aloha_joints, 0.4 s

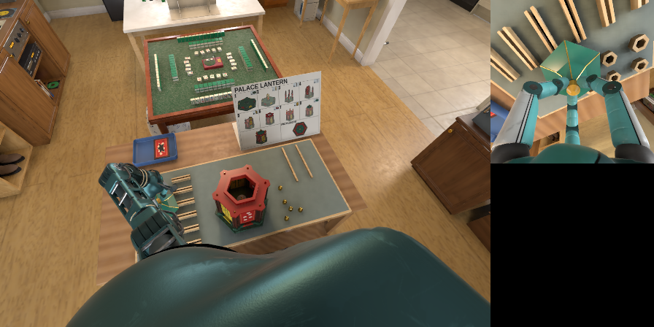R joints -8 36 49 -35 -86 -92, 561 15 98, -7 9 -99, -19 98 10, 16, tips 0 -15 152, 15 9 152, -14 8 152. Torso joints 812. Base. Head -37 57. Camera 86 -42 893, 43 -33 -84, -60 -80 0
[-0.133, 0.629, 0.858, -0.604, -1.505, -1.606, 0.11, 0.000, -0.015, 0.152, 0.015, 0.009, 0.152, -0.014, 0.008, 0.152, 0.812, 0.000, 0.000, 0.000, -0.644, 0.996]

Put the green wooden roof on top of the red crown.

[-0.133, 0.613, 0.985, -0.602, -1.598, -1.670, 0.01, 0.000, 0.002, 0.143, -0.006, -0.003, 0.139, 0.006, -0.003, 0.139, 0.812, 0.000, 0.000, 0.000, -0.644, 0.996]
